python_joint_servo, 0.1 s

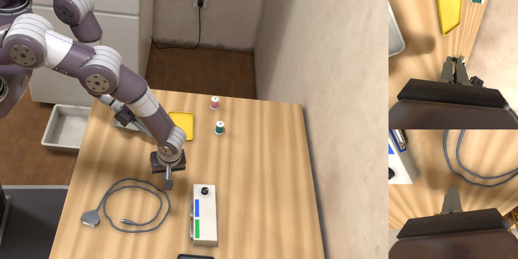R joints 7 68 31 49 22 36 -124, 526 -199 831, -1 23 -97, -99 -14 -2, 0. L joints -27 54 77 43 -2 -56 -87, 487 -35 848, 77 -42 -48, 45 -19 87, 11. Torso joints 838. Camera 444 -1067 1974, 12 67 -73, 99 -7 9
right.servo_j([0.129, 1.186, 0.546, 0.854, 0.391, 0.636, -2.167])
right.gripper.move(0.000)
left.servo_j([-0.467, 0.948, 1.345, 0.755, -0.040, -0.975, -1.512])
left.gripper.move(0.011)
torso.move(0.838)

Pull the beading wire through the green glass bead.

right.servo_j([0.090, 1.209, 0.526, 0.842, 0.343, 0.627, -2.104])
left.servo_j([-0.420, 0.891, 1.328, 0.810, -0.121, -0.860, -1.384])
left.gripper.move(0.000)
